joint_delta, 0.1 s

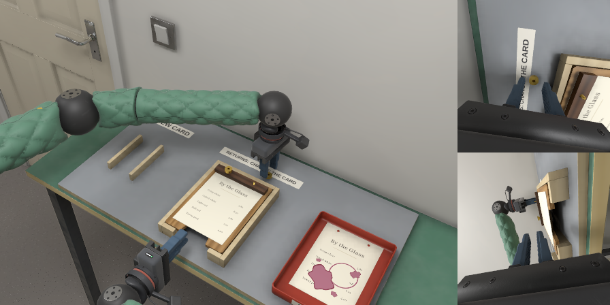R joints 91 48 -112 141 -19 -75 13, 657 -70 93, 94 34 -4, -4 -1 -100, 13. L joints 87 14 -80 61 83 -96 149, 988 11 50, 0 0 -100, -97 -24 0, 34. Torso joints 574. Base. Camera 331 -679 1026, 43 57 -69, 80 -60 0

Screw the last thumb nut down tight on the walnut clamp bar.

L491499499499494508499500 B500500500
